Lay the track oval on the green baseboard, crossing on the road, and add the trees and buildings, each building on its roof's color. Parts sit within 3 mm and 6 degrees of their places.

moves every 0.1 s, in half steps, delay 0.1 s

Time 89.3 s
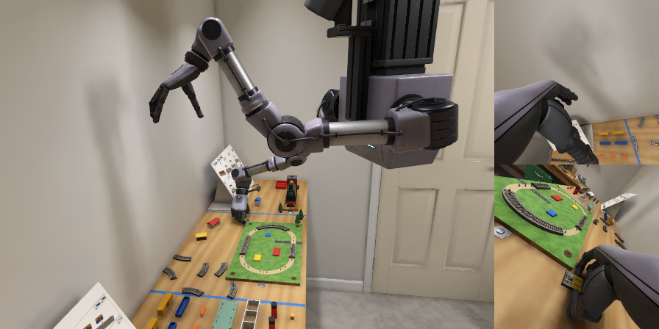C518 R485690598500600499479499402011t515527607i522563609m505544572r489540564l473537558e549603591 L452533460500600500597500523096t515512623i526395624m505394625r484394622l460398603e523548445

Rm500500497r500500497l500500498
hold
Rt500502500i499496499m500500497r500500497l500500498
hold
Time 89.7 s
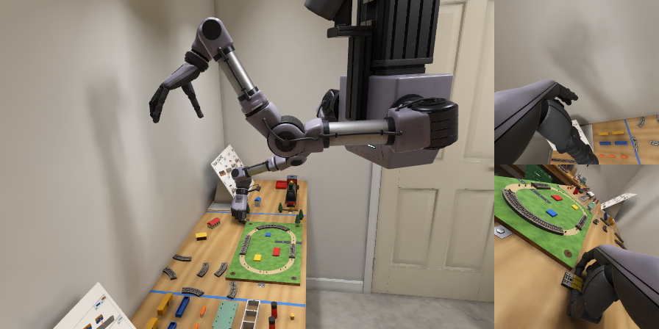C518 R485690598500600499479499402011t515528607i522562609m505544568r489540561l473537555e549603591 L451533460500600500597500523096t515512623i526395624m505394625r484394622l460398603e523548445

Rm500500497r500501498l500501498
R502500500
R502496500
R500488500r500501499l500501499
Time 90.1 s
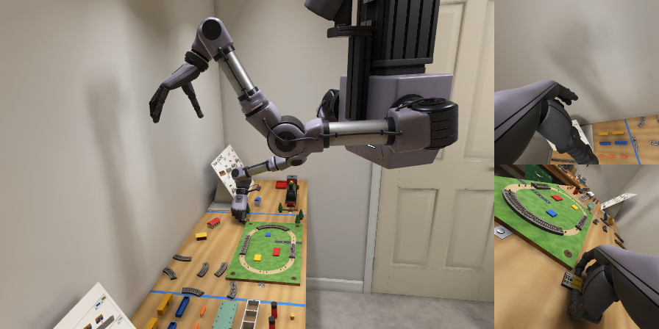C518 R485690598500600499479499402010t515528607i522562609m505544565r488541558l473538553e550602591 L452533460500600500597500523096t515512623i526395624m505394625r484394622l460398603e523548445

R500478500500502502500
R507466497501516502500
R518460494502534500500
R527468490500550500500
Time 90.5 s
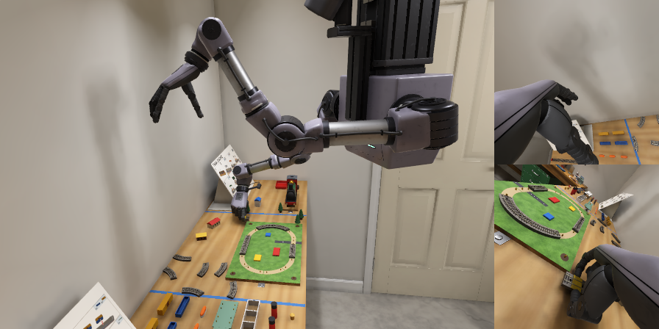C518 R485685598499600500474499403011t515528608i522562609m505544565r488542557l472539552e556601597 L451533460500600500597500523096t515512623i526395624m505394625r484394622l460398603e523548445

R528478484498562500500
R533486481498568500500
R533492483500566502500
R532496485500564502500
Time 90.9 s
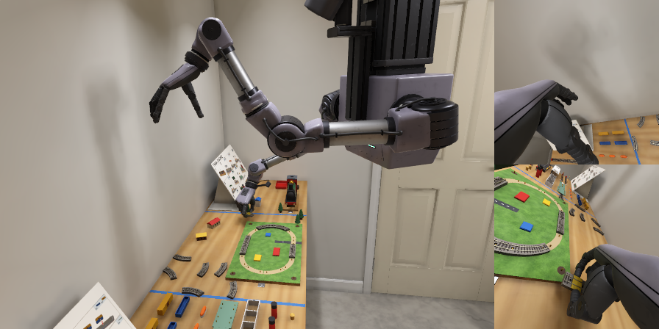C518 R492680595500600500436500423011t515528608i522562609m505544565r488542557l472539552e575591610 L452533460500600500597500523096t515512623i526395624m505394625r484394622l460398603e523548445

R530496484498560501500
R526498484498558501500
R528500484500558502500
R530504484501560502500
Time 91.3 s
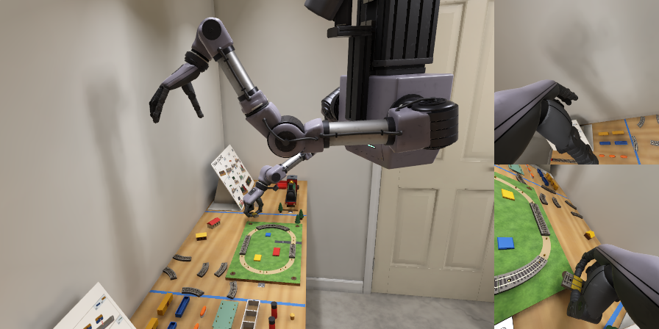C518 R498679592500600500409500459011t515528608i522562609m505544565r488542557l472539552e590589611 L452533460500600500597500523096t515512623i526395624m505394625r484394622l460398603e523548445

R530506484501564502500
R528506486500564500500
R527508488500558500500
R520508492502544500500
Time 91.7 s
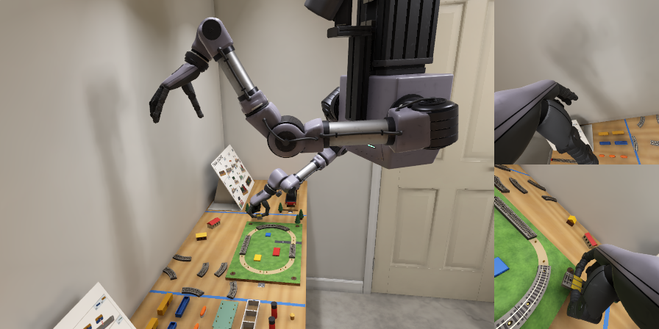C518 R505680588499600500400499504011t515528608i522562609m505544565r488542557l472539552e603598602 L452533460500600500597500523096t515512623i526395624m505394625r484394622l460398603e523548445

R514508493500532500500
R507506496500518500500
hold
hold
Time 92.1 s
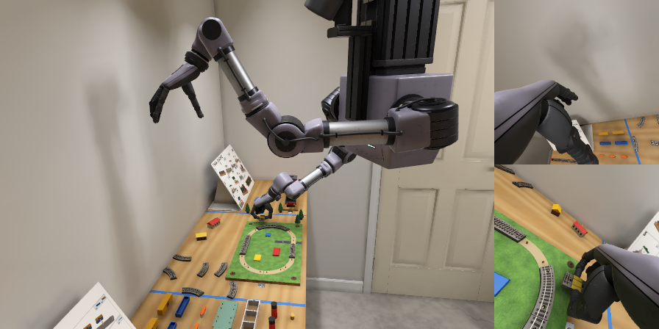C518 R508681587499600500404499529011t515528608i522562609m505544565r488542557l472539552e607603595 L452533460500600500597500523096t515512623i526395624m505394625r484394622l460398603e523548445

R500500502500500500500
hold
R500500500
B499502500
B495511500
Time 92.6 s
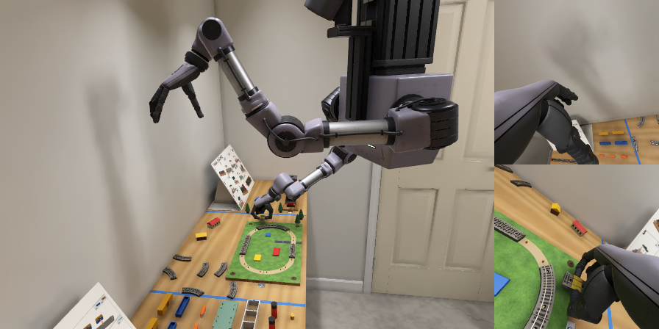C518 R508681587499600500404499529011t515528608i522562609m505544565r488542557l472539552e607604594 L452533460500600500597500523096t515512623i526395624m505394625r484394622l460398603e523548445

B490523500
B485536501
B481546501
B478553500
